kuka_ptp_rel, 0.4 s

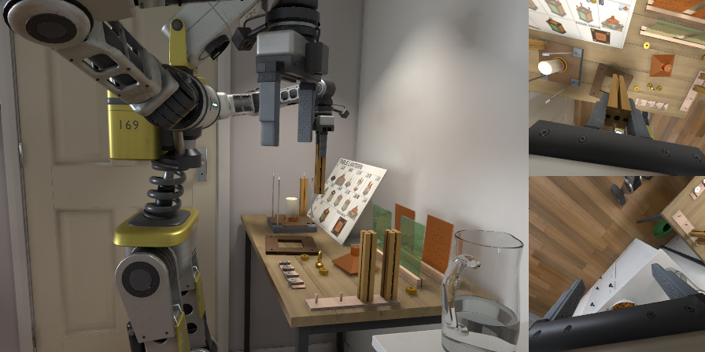R joints 42 113 -24 116 -65 100 -138, 268 -442 1183, 0 0 -100, 44 90 0, 110. L joints 100 61 -89 105 -83 98 53, 425 288 1100, 0 0 -100, 14 -99 0, 28. Torso joints 485. Base. Camera 232 -939 1199, 1 99 -14, 100 0 2

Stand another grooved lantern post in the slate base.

R: PTP_REL {A1 -0.21, A2 -0.07, A3 0.68, A4 -0.24, A5 0.19, A6 0.47, A7 0.06}
L: PTP_REL {A1 5.37, A2 7.92, A3 -1.14, A4 -8.98, A5 0.02, A6 5.13, A7 -16.91}
L: GRIP(14.8)
SET_torso({t1 -2.5})
